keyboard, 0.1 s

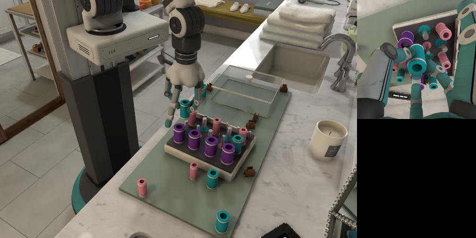R 20 497 689, 0 100 -1, 99 0 -15, 24, tips 0 -18 146, 90 -29 145, 12 17 146, -12 16 146, -100 -32 140. Base. Camera 672, 0 62 78, 100 0 0

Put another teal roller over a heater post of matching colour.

> d2 f6 w6 e2 x15
